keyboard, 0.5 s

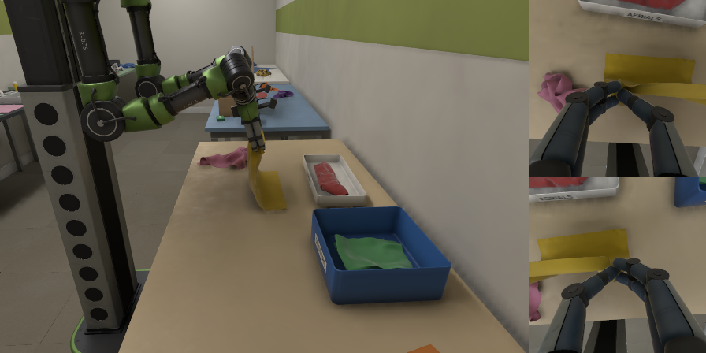R -19 321 950, 25 97 1, 5 0 -100, 0, tips 0 -7 145, 12 2 145, -12 3 146. L -32 320 1187, 24 97 1, 5 -1 -100, 0, tips 0 7 145, 12 -4 146, -12 -5 146. Base. Camera 524, 0 40 91, 100 0 0

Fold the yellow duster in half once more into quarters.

R> a49 f41 s2 j4 L> a49 f42 s3 j4
